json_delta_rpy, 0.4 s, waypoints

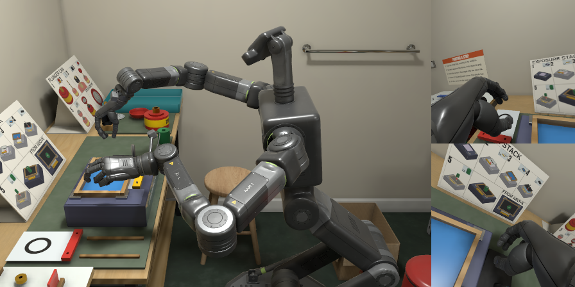R 651 -101 180, -8 5 -100, 99 -15 -8, 18, tips 15 30 125, 24 63 125, 6 63 125, -10 40 66, -21 39 60. L 604 225 188, 72 -18 -67, -65 -51 -56, 32, tips 15 -24 124, 24 -70 125, 6 -71 125, -10 -41 66, -21 -39 60. Base. Camera 219 1303 831, 3 -90 -44, -100 -3 0

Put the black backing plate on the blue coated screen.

{"right": {"position": {"x": 0.1, "y": 0.0, "z": -0.3}, "thumb": {"thumb_x": -0.1, "thumb_y": 0.1, "thumb_z": 0.0}, "index": {"index_x": 0.0, "index_y": 0.3, "index_z": 0.3}, "middle": {"middle_x": 0.0, "middle_y": -0.1, "middle_z": 0.0}, "ring": {"ring_x": 0.0, "ring_y": 0.1, "ring_z": 0.2}, "little": {"little_x": -0.4, "little_y": -0.7, "little_z": 0.5}}, "left": {"position": {"x": 0.2, "y": -0.4, "z": -0.1}, "rotation": {"roll": 0.1, "pitch": 0.0, "yaw": 0.0}, "thumb": {"thumb_x": 0.1, "thumb_y": -0.3, "thumb_z": 0.0}, "index": {"index_x": 0.0, "index_y": 0.3, "index_z": 0.0}, "middle": {"middle_x": 0.0, "middle_y": 0.6, "middle_z": 0.0}, "ring": {"ring_x": 0.0, "ring_y": 0.2, "ring_z": -0.7}, "little": {"little_x": 0.3, "little_y": 0.0, "little_z": 0.2}}, "base": {"forward": -21.9, "left": 7.1, "turn_left": -9.5}}
